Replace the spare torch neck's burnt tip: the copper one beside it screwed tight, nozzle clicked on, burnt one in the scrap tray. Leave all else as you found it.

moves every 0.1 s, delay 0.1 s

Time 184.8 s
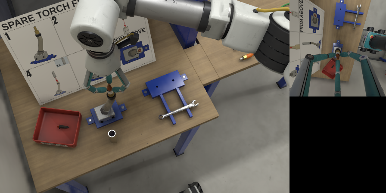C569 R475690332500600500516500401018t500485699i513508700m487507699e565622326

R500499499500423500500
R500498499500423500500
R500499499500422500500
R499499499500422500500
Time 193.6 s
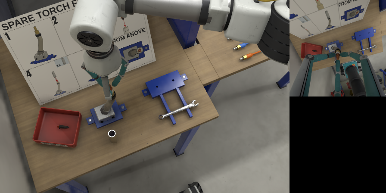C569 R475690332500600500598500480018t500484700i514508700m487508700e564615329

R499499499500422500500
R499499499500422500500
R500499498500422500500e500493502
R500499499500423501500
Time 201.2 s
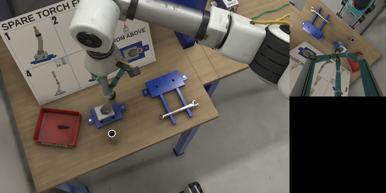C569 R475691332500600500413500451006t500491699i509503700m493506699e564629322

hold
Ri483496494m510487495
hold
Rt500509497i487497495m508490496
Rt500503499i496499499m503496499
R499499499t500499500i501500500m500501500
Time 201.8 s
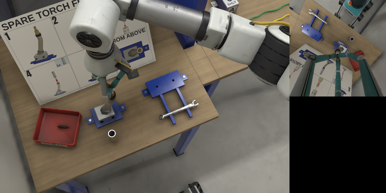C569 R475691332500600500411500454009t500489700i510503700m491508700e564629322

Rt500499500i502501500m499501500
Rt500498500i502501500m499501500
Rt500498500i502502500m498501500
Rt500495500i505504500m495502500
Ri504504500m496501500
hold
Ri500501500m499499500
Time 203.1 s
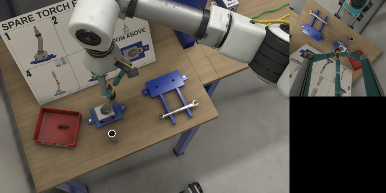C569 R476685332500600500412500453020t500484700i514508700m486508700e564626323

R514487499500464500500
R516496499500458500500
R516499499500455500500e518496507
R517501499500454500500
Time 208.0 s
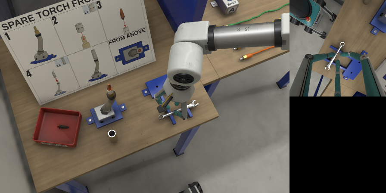C569 R523731331501600500459501591021t500483700i514508700m485508700e603622328

R500512498
R500508499
hold
hold
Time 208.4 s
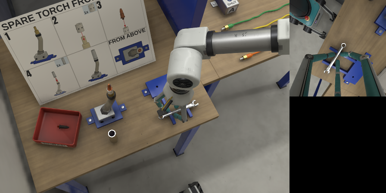C569 R523735331500600500459500591021t500483700i514508700m485508700e602623328

Ri500501500
Rt500506500i495498500m505497500
hold
Rt500506500m505497500
Rt500501500i496497500m505497500
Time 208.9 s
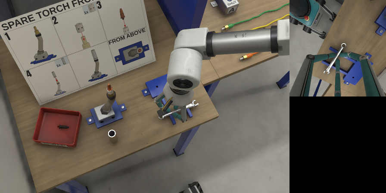C569 R523735331500600500459500591012t500488700i510506700m489506700e602623328

Ri496497500m505497500
Ri495497499m506497499
Ri495496499m506496499
Ri495496499
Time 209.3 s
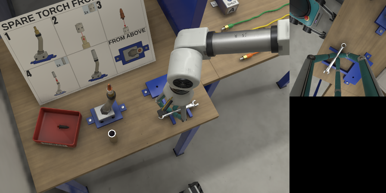C569 R523735332500600500459500591006t500487700i507505700m494504700e602623328

R499500498
Rt500509497i492495496m509494496
Rt500510497i491495496
Rt500510497i490494496m511493495
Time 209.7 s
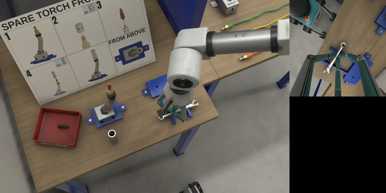C569 R523735331500600500459500591002t500490699i505503700m496503700e602623328

Rt500509497i489493495m512493494
Rt500510497i488492495m513492494
Rt500511496i487491493m514491493
Rt500512496i485491493m516490493
Rt500513495i484490492m517489491
R499494499t500514495i483489492m518488491
R499485499t500515494i481488490m520487490
R499469499t500516494i480487490m521487489
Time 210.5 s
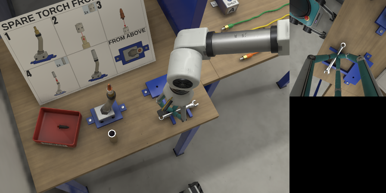C569 R523735331501600500459500591001t500490699i505504699m496503700e602623328

R499452499t500517493i479487489m522486488
R497440499t500518492i478486488m523485487
R493433499500501500500t500520492i477485487m525484486
R486431498500502499500i475484487m526484486
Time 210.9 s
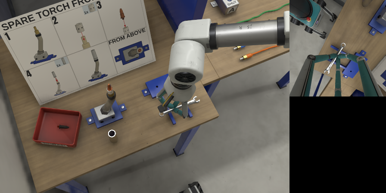C569 R522722331500600500459500591001t500490698i504504699m496504700e605616330

R478430498500503499500t500522492i474484486m527483485
R471430498500504499500t500523491i473483485m528482484
R467431498500505500500t500524490i472482484m530481483
R464432498500505500500i471481483m531481482
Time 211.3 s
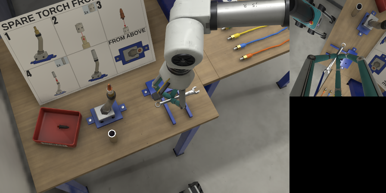C569 R516701331500600500462500592001t500491699i504504699m497504700e601607334

R462434498500506500500t500526489i469481482m532480481
R456444498499506499500t500527488i468480481m533479480
R447459498499508499500t500528488i467479480m534479479
R438475498498509499500t500529487i466479479m535478478
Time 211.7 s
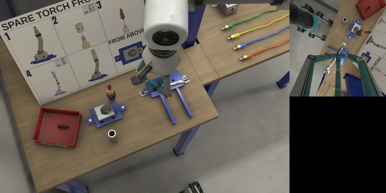C569 R504682331500600500468500595000t500491699i504504699m497504699e590600336

R430487497498510500500i465478478m536478477
R425494497498511500500
R424497497499511500500
R423498497499511500500
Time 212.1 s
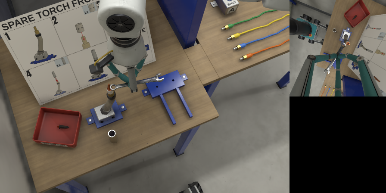C569 R484678331501600497478503597000t500491699i504504699m497504699e569600334

R424499498499511500500
R425500498499511500500
R429502498499511501500
R443509498500509501500
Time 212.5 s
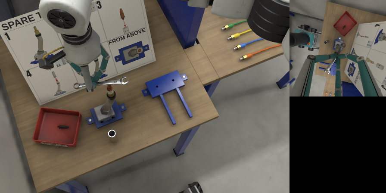C569 R464678331502600495488505599000t500491699i504504699m497504699e551600328

R464520499500506501500
R485528501
R499530502
R504524502
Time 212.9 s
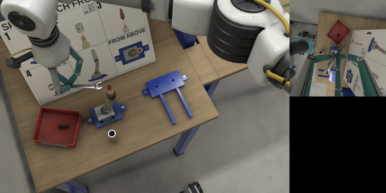C569 R449684330501600494496506600000t500491699i504504699m497504699e537602320

R504515500
hold
hold
hold
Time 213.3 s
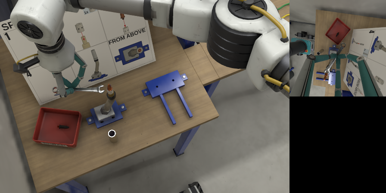C569 R450689331500600494496506600000t500491699i504504699m497504699e538605320

hold
R503499500500501500500
R505500501
R507500502500502500500
R507500502
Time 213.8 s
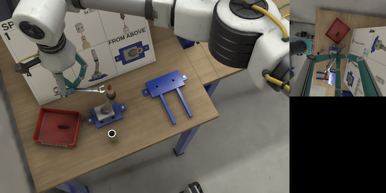C569 R451689331500600494497506600000t500491699i504504699m497504699e539605321

R507499501
R506499501
R505499500
hold
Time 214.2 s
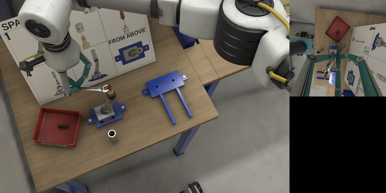C569 R453689332500600494498506600000t500491699i504504699m497504699e541605322

hold
hold
hold
R502499499
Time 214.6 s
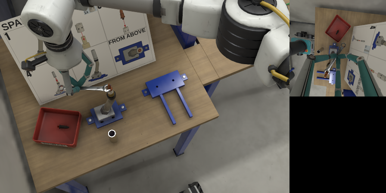C569 R454689332500600494498506600000t500491699i504504699m497504699e542605322

R505499500
hold
R505499501
R505499504500503499500
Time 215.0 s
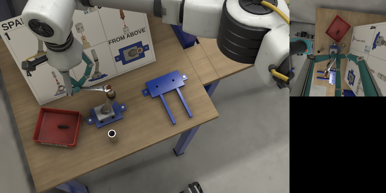C569 R454689332500600494498506600000t500491698i504504699m497504699e542605323

R505499507499507499500
R506499510498510499500
R506500511498512499500
R507500512498512499500
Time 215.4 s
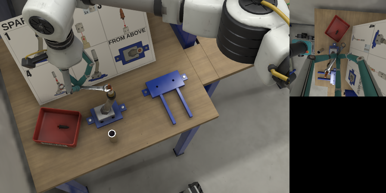C569 R454689334500600492504508600000t500491699i504504699m497504699e543605323

R507500513498512499500
R508500513498512500500
R509500514498512500500
R510500514499513500500
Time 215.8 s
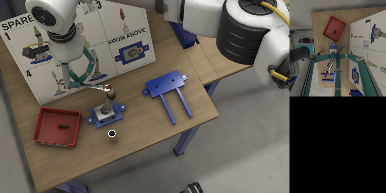C569 R455689336499599490515510598000t500490699i504503699m497503699e543606323

R510500514499512500500
R509500512499509499500
R509499509500506499500
hold
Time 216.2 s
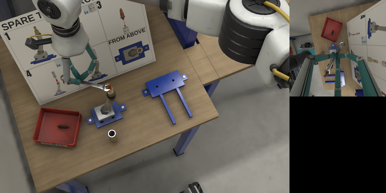C569 R455690338496599487527513596000t500488699i504501699m497501699e544606323

Rt500532486
hold
hold
R508500507500501499500
R508500509499502500500
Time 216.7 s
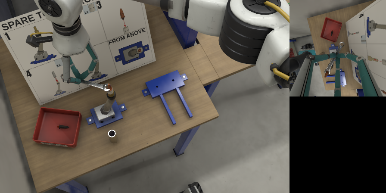C569 R455689339496599487528513595000t500488699i504501699m498501699e544606323

R509500510498503500500
R510500511498504500500
R510500511498504500500
R510500511498504500500
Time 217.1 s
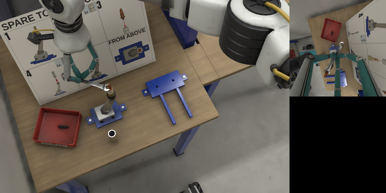C569 R456690339495599485530516594000t500487699i504500699m497501699e545607323

R510500511498504500500i465482479
R511500512498504500500
R511500512498504500500
R511500512
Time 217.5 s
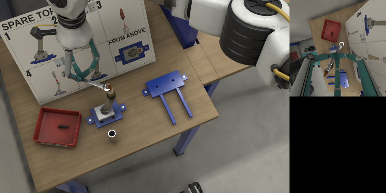C569 R456690341493598481533520592001t500486699i504499699m497499699e545608323

R511500511499502500500
hold
hold
hold
